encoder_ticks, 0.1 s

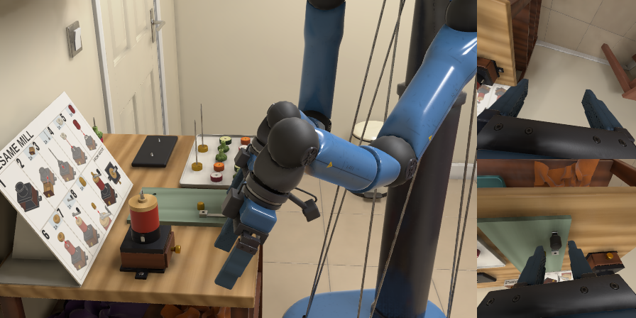R joints -33 7 114 -28 -105 52, 488 -66 926, 44 -25 -87, 49 87 0, 41. L joints 9 45 76 17 -98 -38, 739 262 1048, 41 -22 -88, 55 83 5, 94. Torso joints 675. Base. Camera 1151 876 1592, -52 -73 -44, -81 59 -1
1668,2130,3350,1735,853,2638,41,2156,2565,2914,2236,929,1619,94,675,0,0,2048

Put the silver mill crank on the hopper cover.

1680,2125,3325,1742,886,2643,41,2156,2565,2914,2236,929,1619,94,675,0,0,2048
